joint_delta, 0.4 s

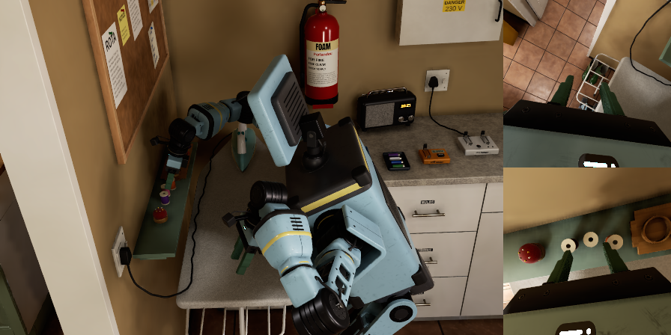R joints 139 38 -100 92 91 -82 52, 606 -213 1068, 34 0 -94, 1 -100 1, 57. L joints 156 76 -79 137 -71 110 -102, 332 337 1164, 41 11 -90, 26 -96 0, 50. Torso joints 404. Base. Camera 225 1388 2095, 5 -85 -52, -100 -2 -6

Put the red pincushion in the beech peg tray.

R493364506443504498579510 L501500501499501501500500 T499 B500500500
